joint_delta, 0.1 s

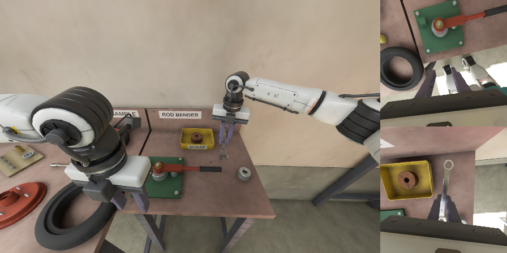R joints 93 37 -89 80 -88 93 -114, 542 -222 65, 0 1 -100, -40 -92 -1, 17. L joints 108 36 -92 128 -74 88 -103, 311 106 110, 0 0 -100, -26 -97 0, 50. Torso joints 291. Base. Camera 156 -13 454, 79 -12 -60, -15 -99 0

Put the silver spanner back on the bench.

R477539486489484473383483 L495499495503491496502500 T505 B500500500
